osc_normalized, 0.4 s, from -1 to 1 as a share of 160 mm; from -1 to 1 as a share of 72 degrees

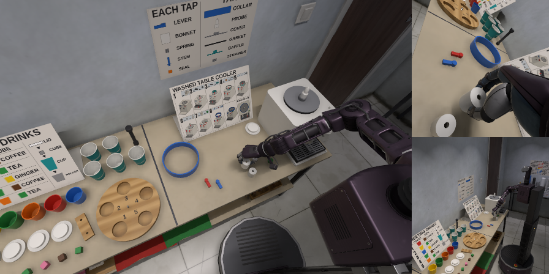R 390 116 103, 0 0 -100, 38 93 0, 29, tips 13 18 104, 20 60 105, 5 59 105, -8 35 48, -18 35 43. Base. Camera 5 386 988, 52 -11 -85, -16 -99 2

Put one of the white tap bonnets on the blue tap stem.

[0.075, -0.513, 0.376, 0.002, 0.001, 0.221, 0.65, -0.001, 0.020, -0.006, 0.000, -0.006, -0.006, 0.000, -0.012, 0.000, -0.006, 0.010, -0.003, 0.000, 0.000, 0.000, 0.000, 0.000, 0.000]
